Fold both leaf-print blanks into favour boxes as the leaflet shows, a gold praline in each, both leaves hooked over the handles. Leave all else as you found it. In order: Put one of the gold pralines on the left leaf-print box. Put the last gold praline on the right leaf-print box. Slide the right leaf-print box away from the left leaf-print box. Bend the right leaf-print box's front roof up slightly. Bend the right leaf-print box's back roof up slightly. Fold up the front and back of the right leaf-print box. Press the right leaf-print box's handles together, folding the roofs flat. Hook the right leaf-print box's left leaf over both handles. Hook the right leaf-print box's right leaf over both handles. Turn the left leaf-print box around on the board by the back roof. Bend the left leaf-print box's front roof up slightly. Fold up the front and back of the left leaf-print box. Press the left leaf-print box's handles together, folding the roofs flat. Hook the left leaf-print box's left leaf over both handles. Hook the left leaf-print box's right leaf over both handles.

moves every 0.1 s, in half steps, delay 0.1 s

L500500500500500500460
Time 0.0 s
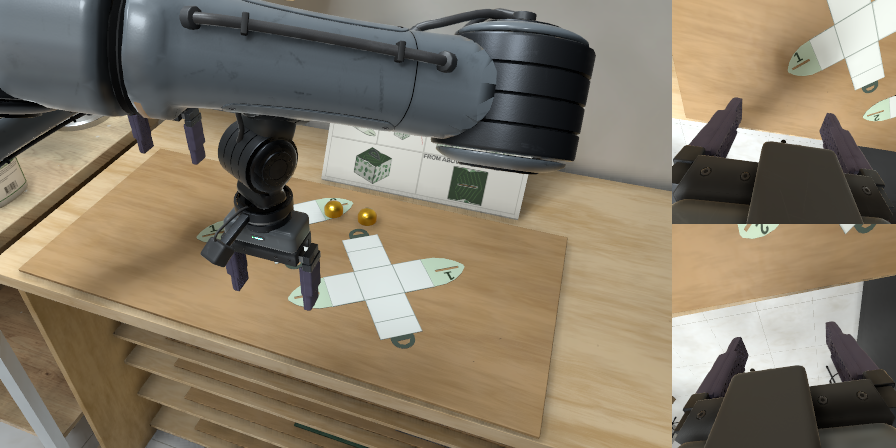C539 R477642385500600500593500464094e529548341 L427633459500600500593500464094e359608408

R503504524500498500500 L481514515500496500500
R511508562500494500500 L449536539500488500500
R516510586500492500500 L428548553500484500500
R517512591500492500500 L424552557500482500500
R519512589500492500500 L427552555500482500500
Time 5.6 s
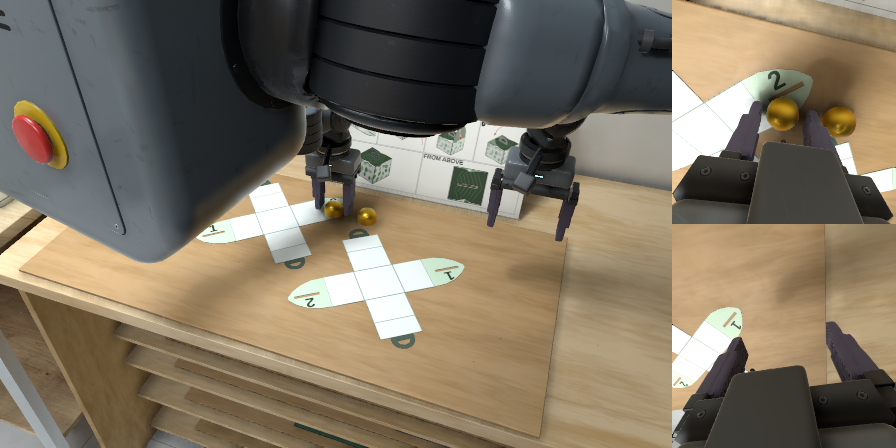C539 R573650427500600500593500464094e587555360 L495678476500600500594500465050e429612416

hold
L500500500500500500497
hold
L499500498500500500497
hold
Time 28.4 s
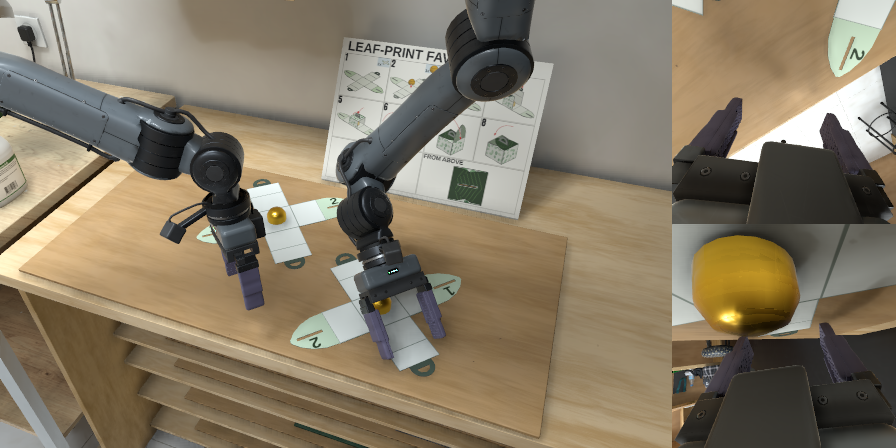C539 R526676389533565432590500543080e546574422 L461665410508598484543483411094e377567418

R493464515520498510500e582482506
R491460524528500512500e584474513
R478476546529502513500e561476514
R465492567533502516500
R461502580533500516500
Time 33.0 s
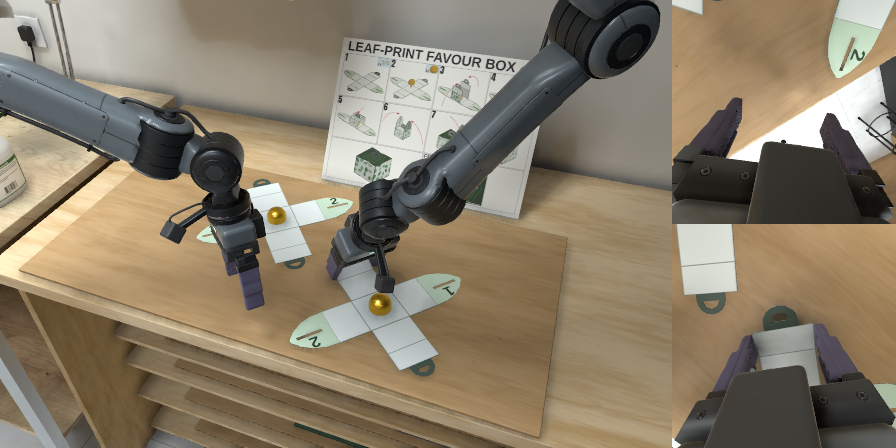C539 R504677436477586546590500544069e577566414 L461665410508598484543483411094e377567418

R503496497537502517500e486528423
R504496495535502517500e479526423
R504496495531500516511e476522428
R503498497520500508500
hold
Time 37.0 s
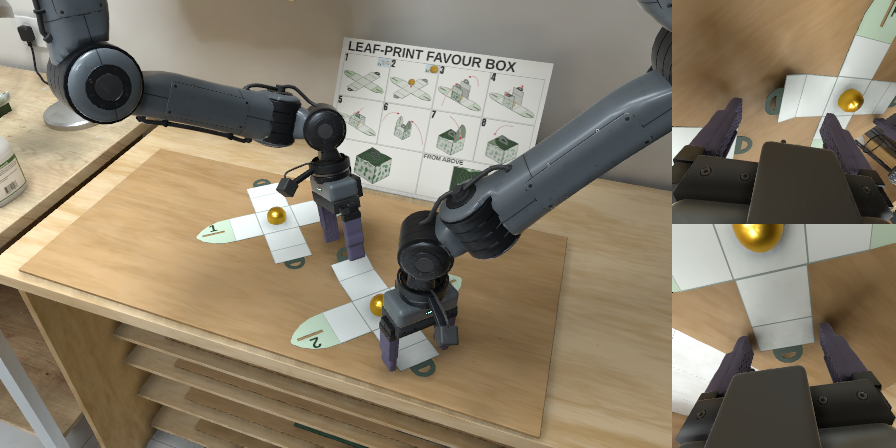C539 R527679388500600500591500542080e591560383 L500671440515594469541466415094e422580420

R499510498
hold
R500504500500500500482
hold
hold
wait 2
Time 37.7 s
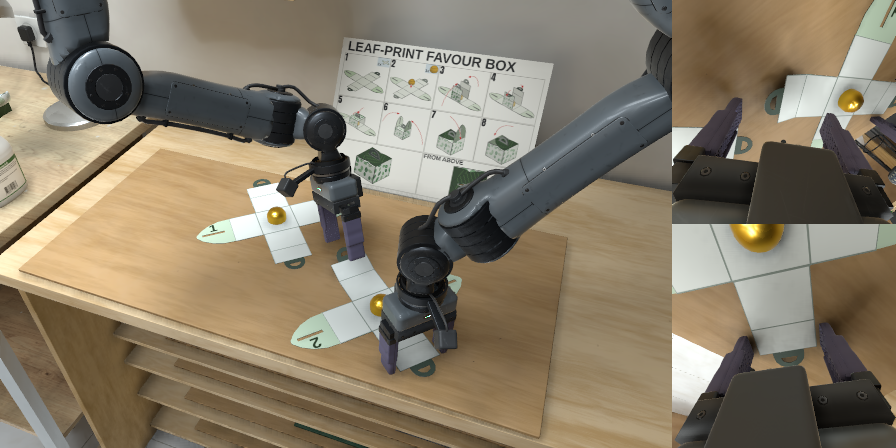C539 R526680388500600500591500542074e590560383 L500671440515594469541466415094e422580420

hold
hold
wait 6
R500500500487500494500
R500496500474500488500
R499496502471500487500
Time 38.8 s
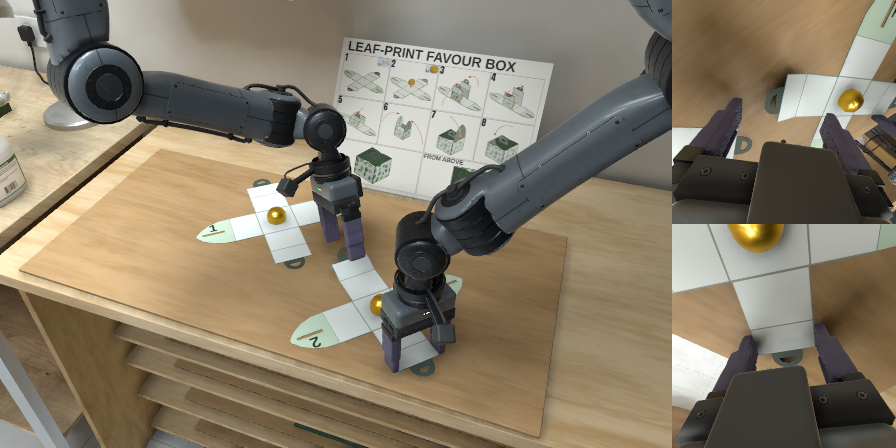C539 R526679388504600491591500542069e588562383 L500671440515594469541466415094e422580420

R500496500471498487500
R500496500471498487500
R499496502471500485500
R499496502471500485500
R499496502472500488500
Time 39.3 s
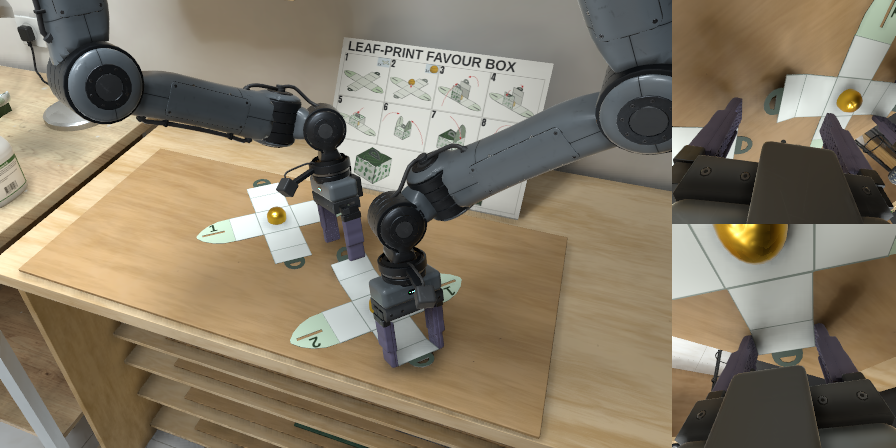C539 R526678388517592465590500543069e574571382 L500671440514594469541466415094e422580420

R499498502476500489500
R499498502478500489500e440526526
R499498502482500490500
R499500502487500494500
R500500500489500495500
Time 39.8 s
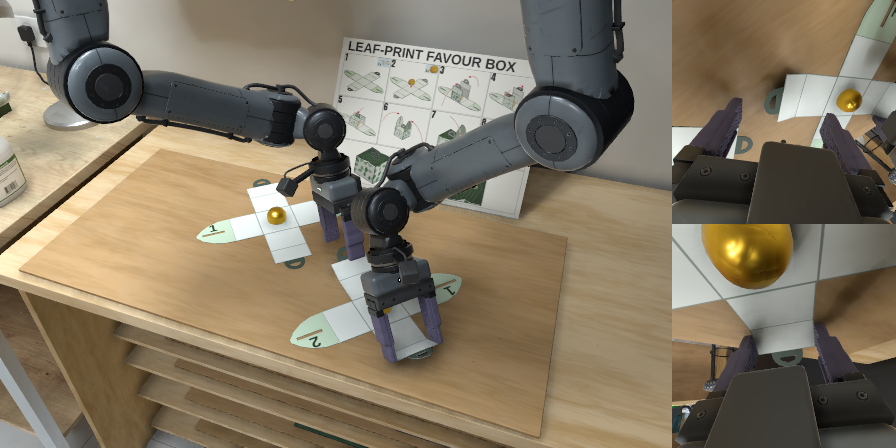C539 R526677388524583449590500543069e560577387 L500671440514594469541466415094e422580420

R499500502491500495500
R496500505495500496500e466508490
R499500502495500496500e457506464
R502500494493500496500e461506469
R503500497493500496500e471504487
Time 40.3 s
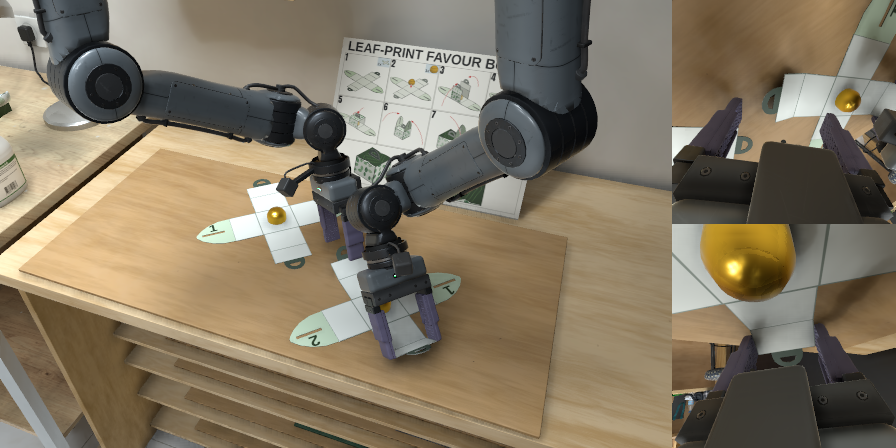C539 R526677388527578443591500542069e550579384 L500671440515594469541466415094e422580420

R501500502493500496500e472504496
R499500502493500496500e470504497
R499500502491500495500e470504501
R499500502491500495500
R499500502491500495500e478502512
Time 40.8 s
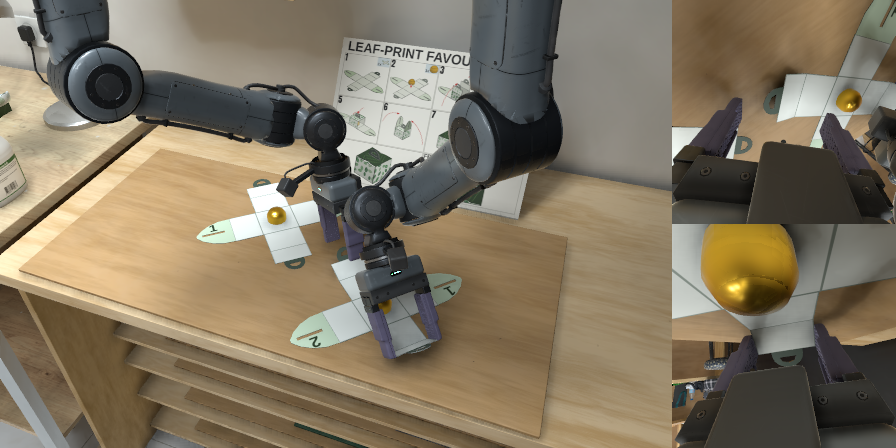C539 R526676389530572437591500542069e542580385 L500671440515594469541466415094e422579420

R499500502491500495500
R500500500495500496500
hold
R500502500498500499500
hold
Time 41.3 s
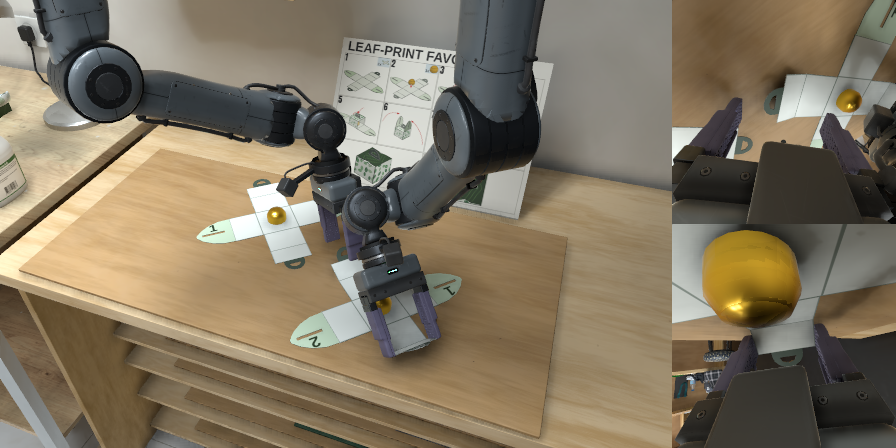C539 R526676389531568433591500543069e538580387 L500671440515594469541466415094e422579420

hold
R500502500502500501500
hold
hold
R500502500500500500511
hold
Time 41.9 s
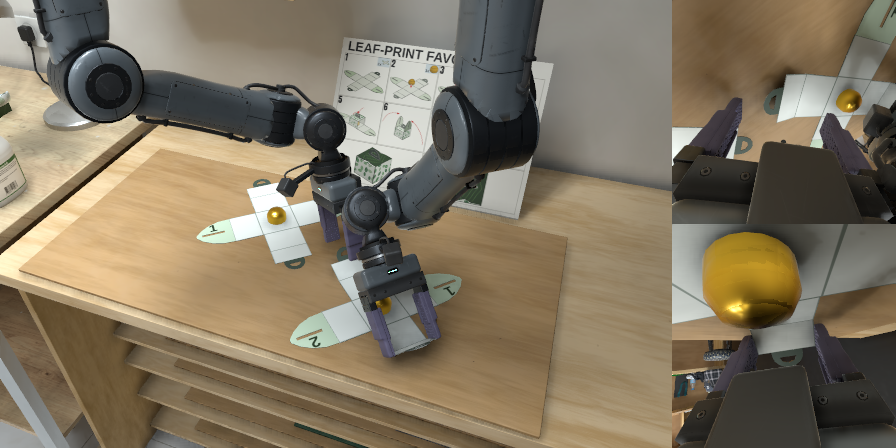C539 R526676389531568433591500542069e538580387 L500671440515594469541466415094e422579420

hold
hold
R502496501502500501500e499500483
R499478504513500506500e492494429
R500462500526500512472e498484389
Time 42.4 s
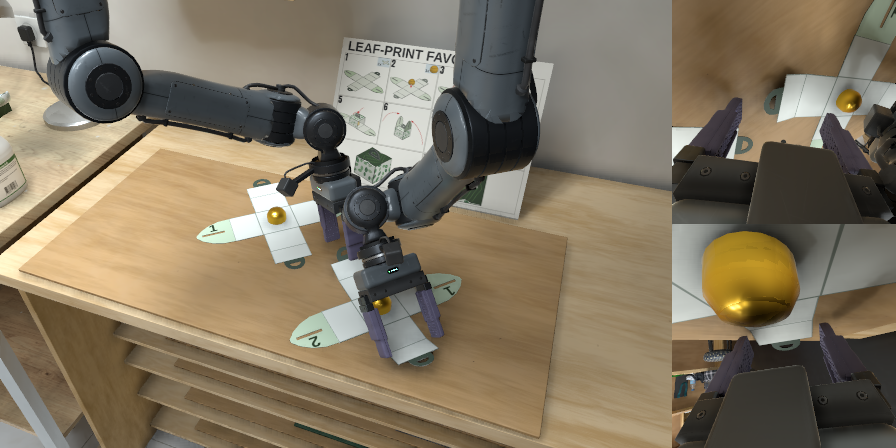C539 R525674390530571436591500542080e537580381 L500671440515594469541466415094e422580420

R508466494532500512500e545478401
R511482493534500512500e606472440
R507494490533500514500e653462477
R506502481530500517500e667450500
R508506475530500517500e658438516
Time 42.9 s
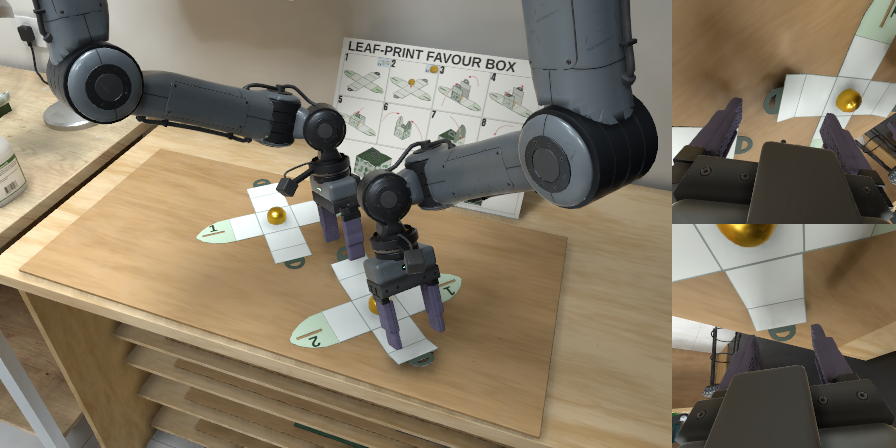C539 R527670387520590461590499543052e566571367 L500671440515594469541466415094e422579420

R508506475532500518500
R508504475532500518500
R509504476532500518500
R511502478532500518500
R512502481535500517500
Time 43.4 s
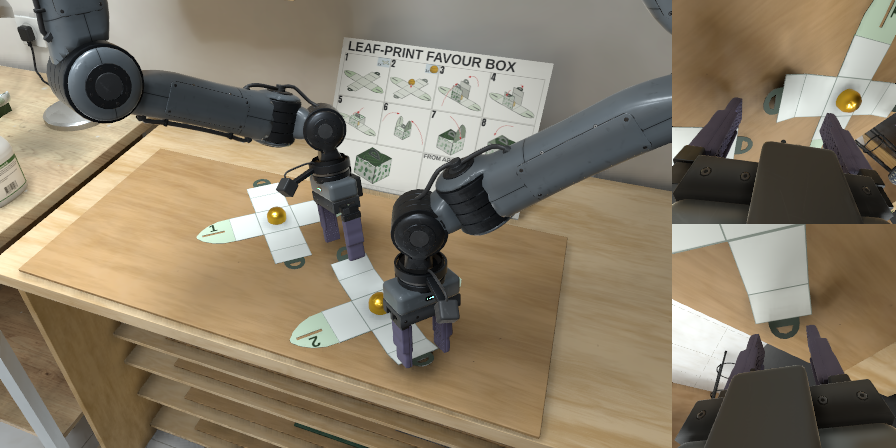C539 R529671381506599486590500543052e590558372 L500671440515594469541466415094e422579420

R512502481535502515500
R513506483533500514500
R510522486529500513500
R509538490522500509500
R502532494513500506500
